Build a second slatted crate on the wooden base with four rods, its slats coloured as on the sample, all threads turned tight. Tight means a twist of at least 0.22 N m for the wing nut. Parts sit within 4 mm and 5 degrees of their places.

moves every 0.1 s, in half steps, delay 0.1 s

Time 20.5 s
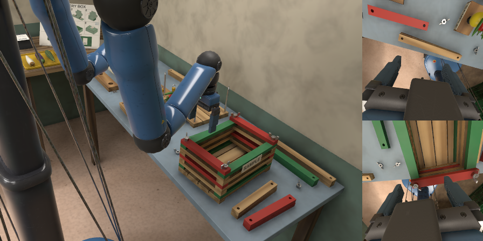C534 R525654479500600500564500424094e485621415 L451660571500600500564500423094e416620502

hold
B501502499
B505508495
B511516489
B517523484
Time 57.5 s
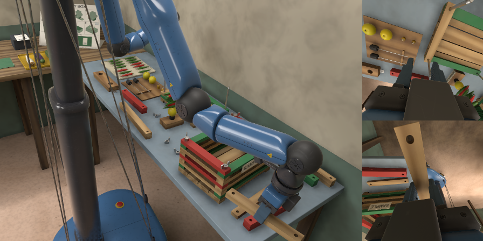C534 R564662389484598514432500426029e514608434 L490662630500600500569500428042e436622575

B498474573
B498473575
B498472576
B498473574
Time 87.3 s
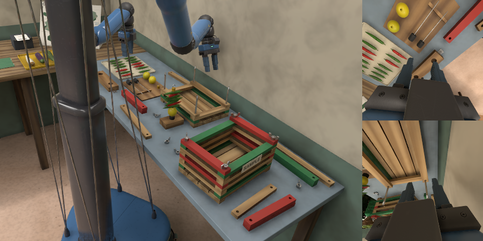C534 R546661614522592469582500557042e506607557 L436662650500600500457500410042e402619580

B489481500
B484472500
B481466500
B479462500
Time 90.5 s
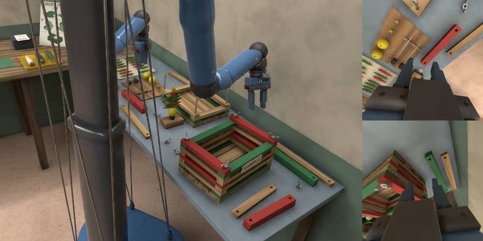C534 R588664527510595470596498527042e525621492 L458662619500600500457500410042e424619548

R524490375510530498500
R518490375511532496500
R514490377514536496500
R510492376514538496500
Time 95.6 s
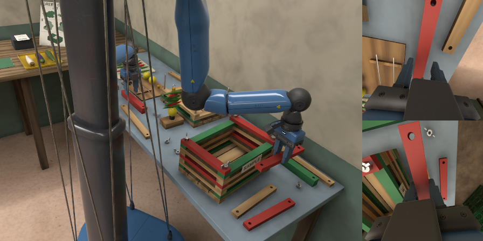C534 R595670462500600499555499417029e517623476 L445696607500600500419500441042e416623534

R489450599
R468470602
R454486605
R445496609
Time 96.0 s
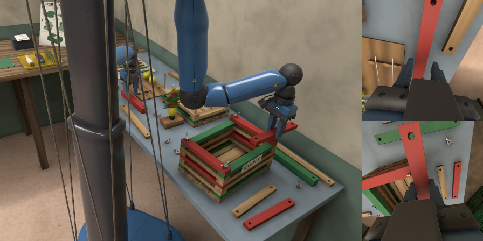C534 R591660484500600500556499417029e515623477 L445697607500600500420500441042e416623534

R441500608
R441502608
R443502609
R443502609
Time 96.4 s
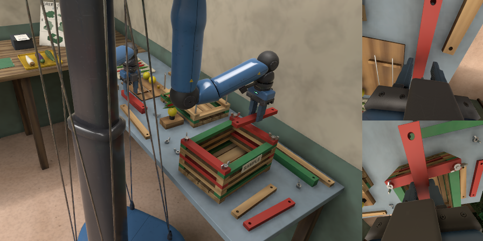C534 R578660508501600499556499417029e507623476 L445697607500600500420500441042e416623534

R441502608
R441502611
R441502611
R444502610
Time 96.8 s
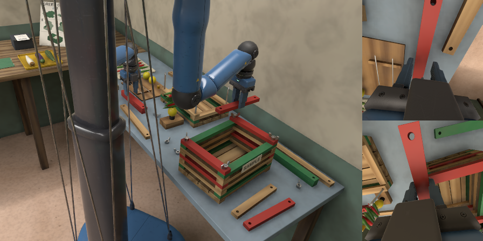C534 R564660532501600500556499417029e509623477 L445697607500600500420500441042e416623534

R444504610
R446506612
R450510607
R459516597499498502500
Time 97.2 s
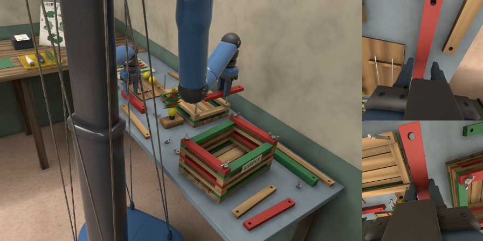C534 R552662556501600500556499417029e514623486 L445697607500600500420500441042e416623534

R466520582
R479518558
R491516535
R497508516
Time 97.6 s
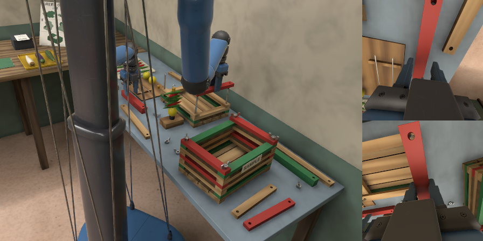C534 R546666571500600499557499418029e517621498 L445697607500600500420500441042e416623534

hold
R500500500
hold
hold
hold
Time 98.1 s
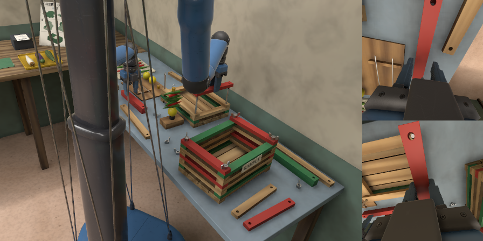C534 R545666572500600499557499418029e518620499 L445697607500600500420500441042e416623534

L502500501
hold
hold
hold
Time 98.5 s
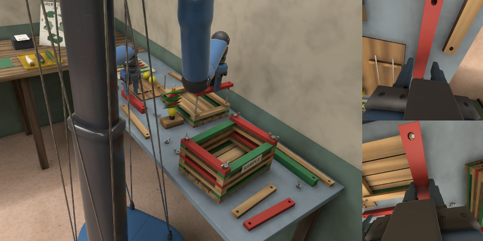C534 R545666572500600499557499418029e518620499 L446697607500600500420500441042e416623534

R501502498
R501506498
R501514498
R500520500
R500520500501500498500
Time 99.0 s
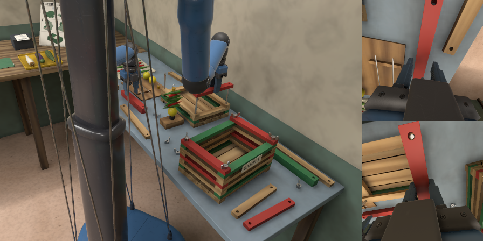C534 R546668572500600499557499418029e518620499 L446697607500600500420500441042e416623534

R500518500
R498512499
R500502500
hold
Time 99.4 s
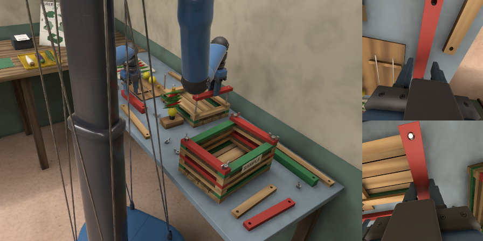C534 R546672572501600500557499418029e517621498 L446697607500600500420500441042e416623534

hold
R500508500 L501506498
R500522500 L501512498
R498540499 L500522500
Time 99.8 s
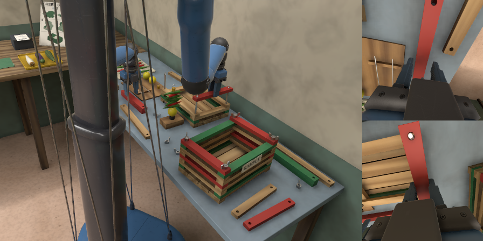C534 R546674572501600499557499418029e517621498 L446698607500600500420500441042e416623534

R500552500 L500528500
R500558500 L500524497
R500556500 L500516497499502502460
R500542500 L500510500500502503460
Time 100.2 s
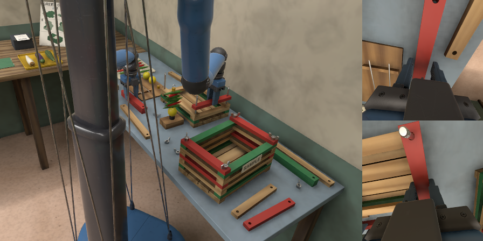C534 R546686572501600499557499418029e517621498 L446704607500600500419500441042e417623535

R500526500502500501513 L500504500502500501460
R500512500
L498500499500500500469
hold
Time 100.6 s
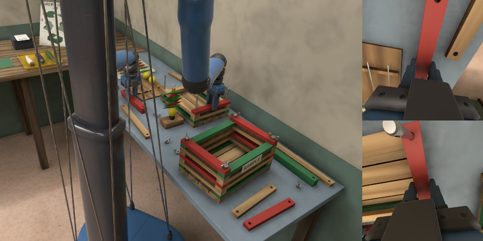C534 R546691572500600500557500418039e518620499 L446705607499600500419500441029e417622536

R500500500
hold
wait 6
R500486500 L500490500
R500466500 L500476500
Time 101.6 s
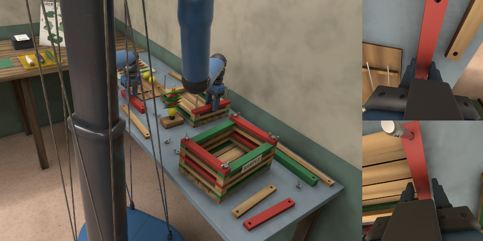C534 R546691572500600500557500418042e518620499 L446704607499600500419499441029e417622536

R498440499 L501458498498498499500
R498418499 L503440500500496500500
R500406500 L515422505500490500500
R501408498 L528410508500482500500
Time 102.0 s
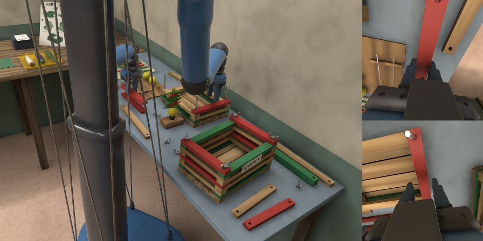C534 R546676572500600500557500418042e517621497 L446693607499600500421500439029e416623534

R503430497498498499500 L539402513500470500500
R507456495498496499504 L552402516500460500500
R523480483497490500500 L565412519497452500500
R543494466497480500500 L575426523497444500500
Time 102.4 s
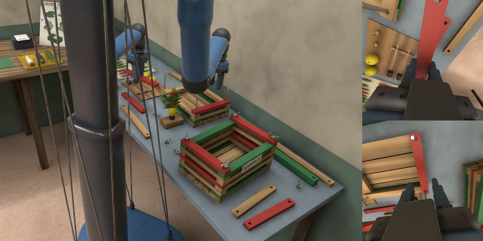C534 R547662571501600500559499419042e518620499 L456672610499600501439500421029e419622538

R564500444497468497500 L586448526500436500500
R581500430497460497500 L594470529500430500500
R592500421495454496500 L601486530500424500500
R598500418497450495500 L604494532501420498500
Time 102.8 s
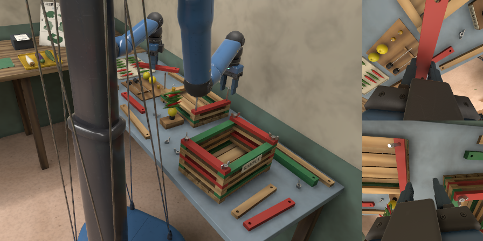C534 R562662558502600498578497437046e519621494 L476662616499600500485499401029e430618550

R599500419497450495500 L602500532501420498500
R599500419498452493500 L596502530501426498500
R598500418498452493500 L577506524501442498500
R598500418498450493500 L554510517500458497500
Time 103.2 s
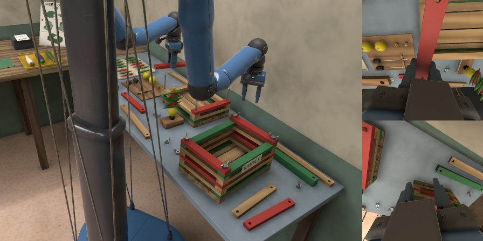C534 R584662540507600498595493471046e522622489 L498662623499600499541500409029e445608562

R598498418498450493500 L528514508500476497500
R599498419498450493500 L509514502500490500500
R599498419499450492500 L502510501
R599498419501452493500 L500506500
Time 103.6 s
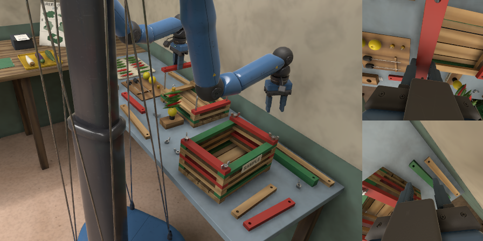C534 R606662522511599501599489509046e529621487 L504665625499600499556500417029e450604566

R598498421501452493500 L500504500
R595498424501452493500
R582500433501460496500
R564500447501468496500
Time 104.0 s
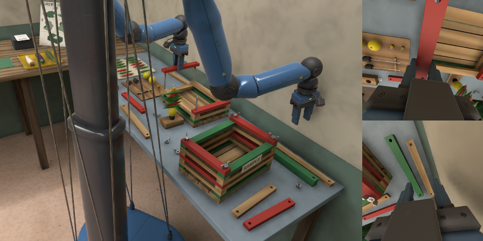C534 R627662505514599507589485543046e541618485 L504666625499600499555500417029e451603566

R542506467501478496500
R520516483500488497500
R508540494
R501566498
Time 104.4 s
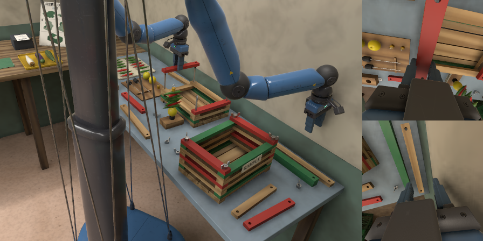C534 R636665499514599510581483556046e548614482 L504666625499600499555500417029e451603566

R500594500
R500612500
R500608500
R500592500
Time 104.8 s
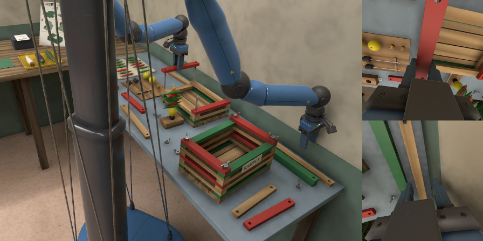C534 R636687499514599510581483556046e549614482 L504666625499600499555500417029e450603566

R500564500
R498538499
R500516500
L498498499
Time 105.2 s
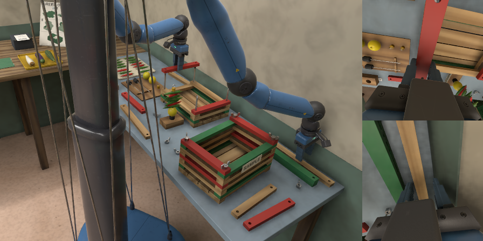C534 R636700499514599510581483556046e554612483 L504666625499600499555500417029e451603566

R500498500
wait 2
R500500500
L500500500
L500504500
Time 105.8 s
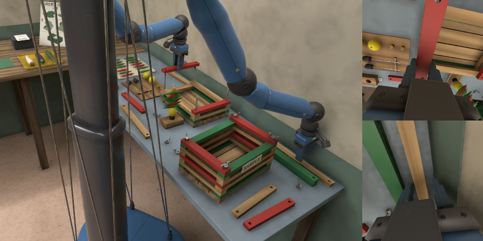C534 R636700499514599510581483555046e554611483 L504666625499600499555500417029e450603566

L500510500
L500516500
L500522500
L500520500
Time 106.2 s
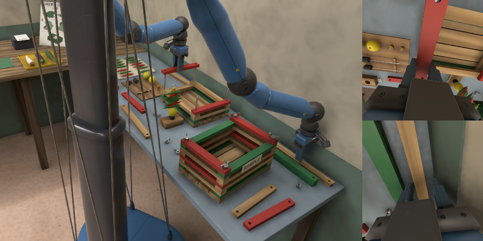C534 R636700499514598510581483555046e554611483 L504669625499600499556500417029e451603566

L500514500501500498500
hold
hold
hold
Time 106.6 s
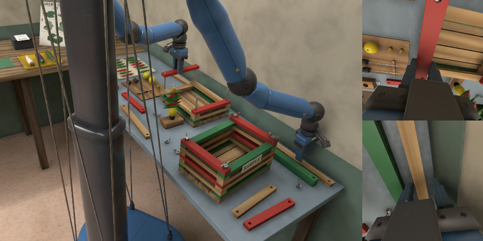C534 R636700499514598510581483555046e554611483 L504671625501600500556500417029e450604566

L497492500
L497484500
L499486502
L498496499
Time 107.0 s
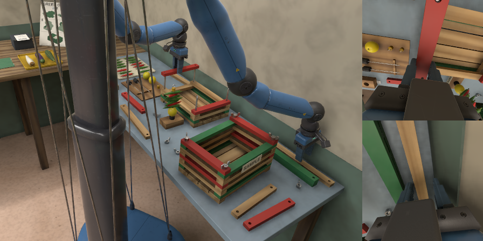C534 R636700499514599510581483555046e554611483 L504670625500600499556500417029e450603566

L498508499
L500516500
L500512500
hold
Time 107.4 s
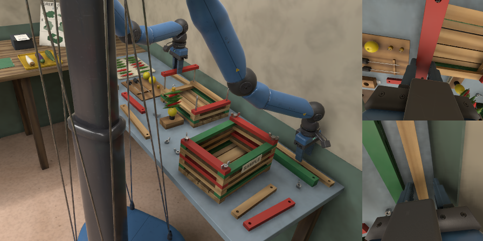C534 R636700499514598510581483555046e554611483 L503671625500600499556500417029e451603567

hold
hold
R498506499 L500508500
R500514500 L500522500
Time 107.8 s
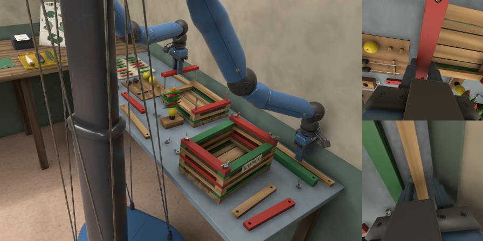C534 R636700499514598510581483555046e554611483 L503672625500600499556500417029e450603566

R500522500 L500538500
R502528501 L500552500
R499526502 L500558500
R500516500500500500460 L500556500
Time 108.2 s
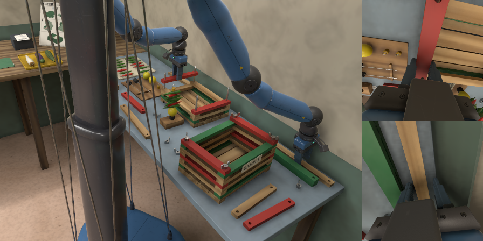C534 R636706499514599510581483556046e558609484 L503682625499600499556500417029e452602568

R500510500500500500460 L502542501
R500504500500500500460 L500526500500500500513
R500500500500500500460 L500512500
R500498500500500500469 L500504500
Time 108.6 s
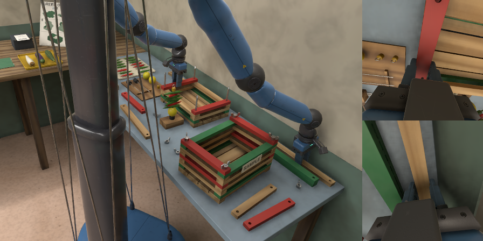C534 R636708499514599510581483556031e560608484 L504690625499600499556500417029e456596572

hold
hold
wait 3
R498486499 L498494499
R499468502 L498486499
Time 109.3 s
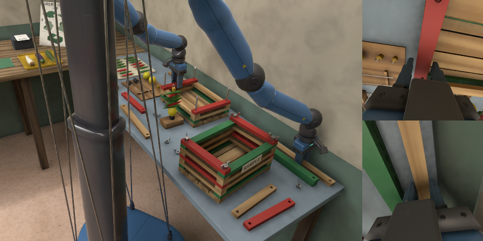C534 R636708499514599509581483556030e560607484 L504691625499600499556500417042e456595573

R493448508 L498474499
R486430517 L498460499500498500500
R471424533 L495442493500496500500
R457428553 L491426489500492500500
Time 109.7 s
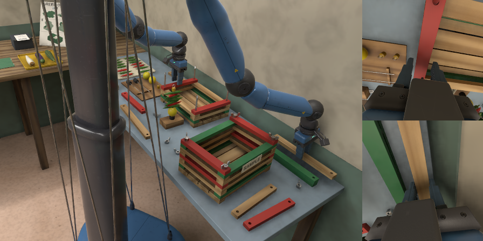C534 R635697501514599509581483555030e551613484 L504685625499600499556500417042e453600569

R444438573 L483420477500486500500
R435446587 L473420466500478500500
R431450589 L461436448500464500500
R430452590 L448458431500454500500
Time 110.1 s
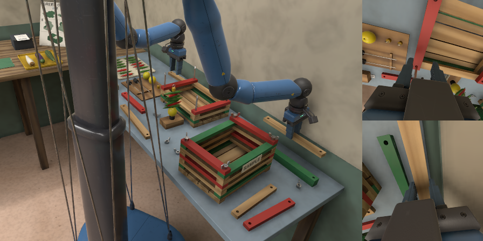C534 R623682516515598509581483555030e538618486 L500668620500600500565500424042e446608561

R430452590 L439486418499446502500
R430452590 L433508410499440502500
R430452590 L433530410500438500500
R430454593 L433544413500440500500
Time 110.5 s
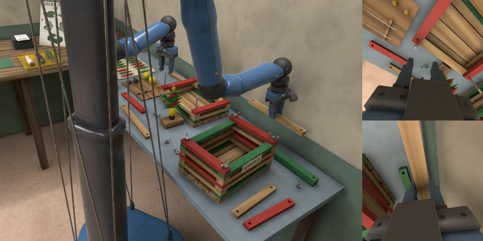C534 R607672535515598509581483555030e530620489 L487663603500600500589500455042e433618546

R430462593 L434552417498442499500
R429470594 L438558419498444499500
R427482596 L439562418499444502500
R426490597 L439562418499444502500
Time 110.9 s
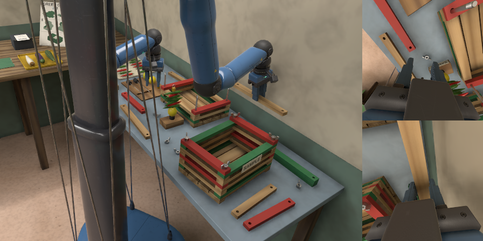C534 R591663555515599509581483555030e527620495 L473674584501600500600499499042e416623528

R426496597 L441560422500448500500
R425498599 L445560429500452500500
R423500598 L458558442500460500500
R426500597 L469554460500472500500
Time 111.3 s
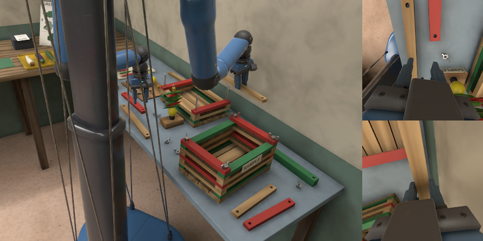C534 R575662577514599509581483555030e526618504 L460688566500600500592500538042e401622514

R428498599 L483548477500486500500
R426500597 L494540492500494500500
R431502591 L498526499
R439504580 L500514500
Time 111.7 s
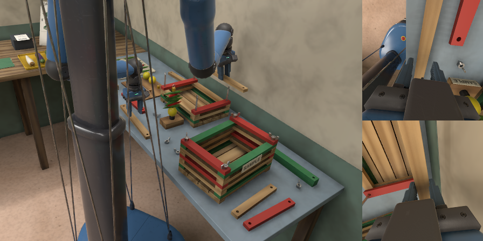C534 R558662599514599509581483555030e523612518 L455699560500600500586500551042e396621511

R453506560 L500506500
R469510539
R484510518
R496508505
